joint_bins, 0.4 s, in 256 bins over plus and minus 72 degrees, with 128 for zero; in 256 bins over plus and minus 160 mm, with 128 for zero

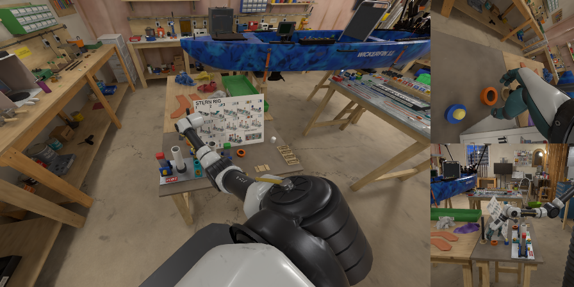R joints 39 12 58 11 -58 -26, 645 -358 919, 6 -25 -97, 97 25 0, 67, tips 15 6 124, 24 88 125, 6 88 125, -10 40 66, -21 39 59. Torso joints 444. Base. Head -41 47. Camera 53 -57 1546, 51 -45 -73, -66 -75 0

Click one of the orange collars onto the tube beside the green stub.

129 127 117 128 138 126 177 128 128 128 128 128 128 128 128 128 128 128 128 128 128 128 128 128 128 128 128 128
